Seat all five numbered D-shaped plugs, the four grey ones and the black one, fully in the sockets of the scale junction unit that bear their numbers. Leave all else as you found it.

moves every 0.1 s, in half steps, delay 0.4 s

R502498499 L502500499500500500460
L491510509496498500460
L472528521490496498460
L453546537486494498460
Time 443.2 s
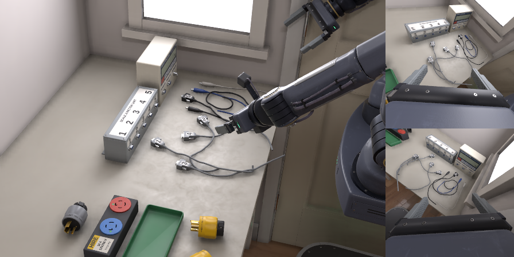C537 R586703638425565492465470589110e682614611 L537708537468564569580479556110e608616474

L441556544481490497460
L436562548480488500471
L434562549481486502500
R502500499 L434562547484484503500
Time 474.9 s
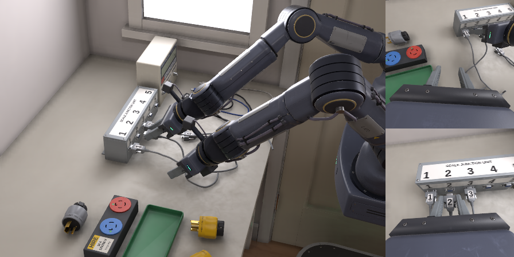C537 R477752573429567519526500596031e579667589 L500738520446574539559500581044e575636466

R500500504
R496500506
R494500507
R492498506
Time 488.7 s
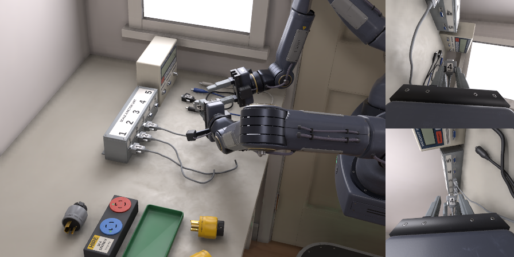C537 R522738605407523472524597497044e596649629 L517739594471524593491403523028e546673482

R501506526531484477500e516476486 L483512506464508512500
R503508527532486479500 L482512504465502514500
R503508525532486479500 L480508505466500517500
R504510523533486481500 L477510504465496520500
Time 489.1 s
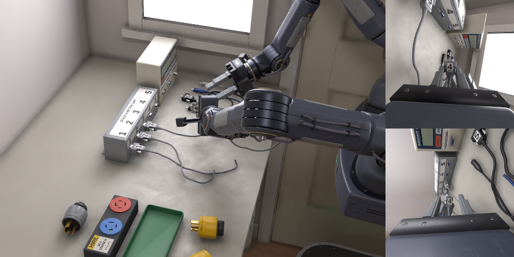C537 R523739609414541470538591516044e602640627 L515741594479541589500409542028e547665487

R502506523532486483500 L477508504468496521500
R502506523532486483500 L477508504469494523500
R501504522533486485500e490494458 L477508504471494524500
R501504522535484486500 L479506503472494526500
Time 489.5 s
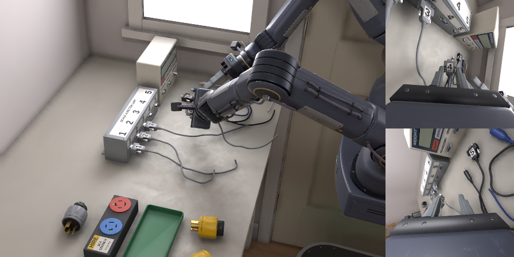C537 R523741615427563474550576542044e605636625 L510745596477562575511425565028e552653503

R500504520534484487500 L478506501473494528500
R500504524533486490500 L478504501473494528500
R495506528535490495500 L479506503473494528500
R490506537538498501500 L482504504473496528500
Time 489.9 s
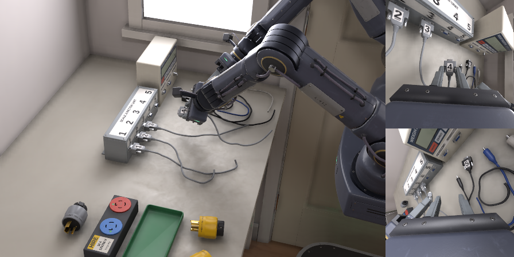C537 R523742620437576483553557563044e605634620 L505747597464572559520444581028e558647518

R488510542538502507500 L481502502472496526500e527508565
R487512550538502511500 L482502499472498526500e530510568
R489514558536500512500e509530617 L485502500472498526500e524516559
R485512559536494512500 L479506503475498522500
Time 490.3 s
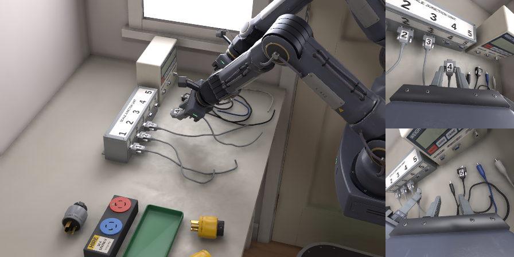C537 R522743626444583497549536580044e601634608 L500748598447573543525465590028e562647529

R485512549534492511500 L475512507481500517500
R489508538526498510500 L464522507489500509500
R493502527519504507500 L462528508
R498500514512504503500 L476520504
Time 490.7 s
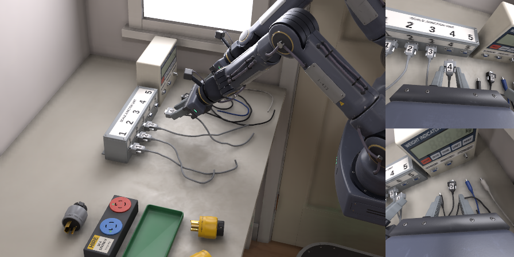C537 R519746636440577519548516586044e602638621 L496749598433569528528489595028e567649541

R500500504505502502500 L494506501
R504498498
hold
hold
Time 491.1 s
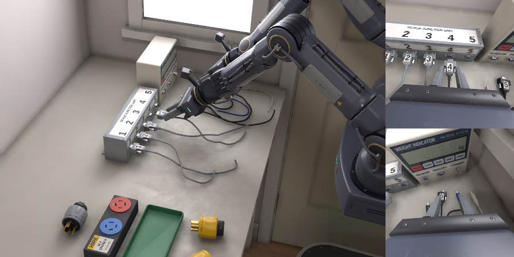C537 R516748645435568532546502589044e600644630 L489753600428566521528500596028e566657547

hold
R501500497 L501498497
L500498496
hold
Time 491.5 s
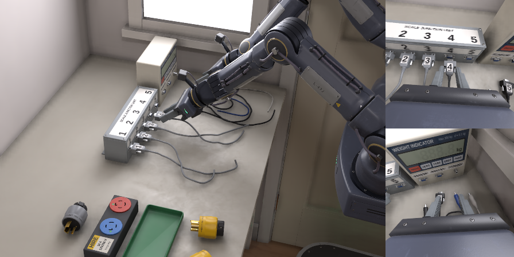C537 R516748646434567534547500589044e600644630 L488754600428566521528500596028e566658548

R501498497
hold
hold
L497500499
L494500501
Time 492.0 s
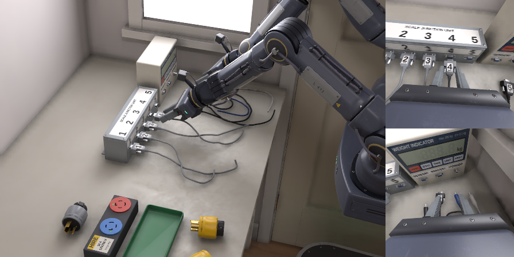C537 R516748645434567534547500589044e600644629 L487754600428566521528500596028e566658547

L491500500
L489498500
L487498501
L484498503
L476498506
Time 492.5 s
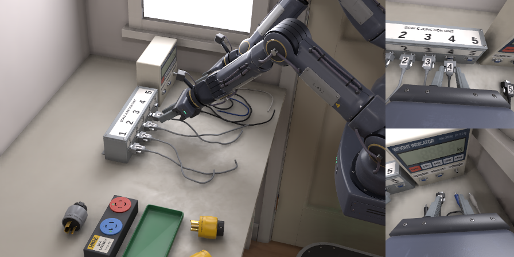C537 R516749645434567534547500589044e600644629 L486754600428566521528500596028e565659547

L470496507
L472494506
L476492504
L489494500
